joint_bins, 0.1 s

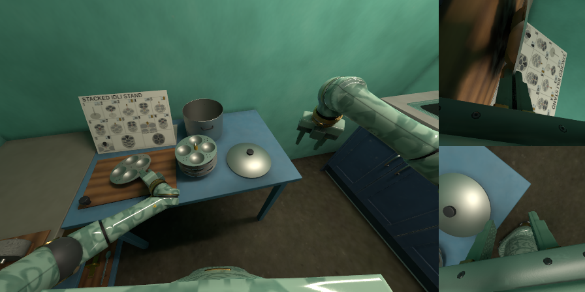R joints 64 54 -52 105 112 -130 -62, 486 -333 243, 14 -11 -98, -51 -86 2, 50. L joints 28 28 -62 82 -5 -113 56, 502 331 55, 65 73 -20, 13 16 98, 3. Torso joints 387. Base. Head -2 47. Camera 129 -3 623, 68 -2 -73, -3 -100 0

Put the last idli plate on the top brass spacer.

128 128 128 128 128 128 128 115 128 129 128 130 123 124 128 0 128 128 128 128 128 128
